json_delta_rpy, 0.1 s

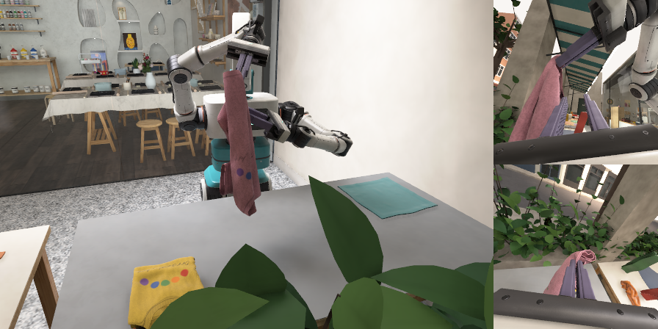R 557 -117 1345, 79 -38 -47, -31 -92 22, 4. L 503 -100 1238, 14 -88 45, -97 -2 26, 38. Base. Camera 1498 -323 1478, -90 22 -38, 24 97 0

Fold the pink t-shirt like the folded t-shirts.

{"right": {"grip": 0.00}, "left": {"position": {"x": 4.8, "y": -0.8, "z": -0.5}, "rotation": {"roll": 0.0, "pitch": -0.2, "yaw": -0.4}}}
